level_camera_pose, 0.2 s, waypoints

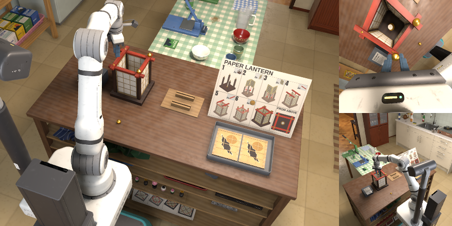R -179 994 1188, 0 100 0, 35 0 -94, 21. Base. Camera 1282, 5 76 64, 100 -6 0
R455748547500600500535500406021 B500500500

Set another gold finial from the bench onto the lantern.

R458745562500600500577500436000
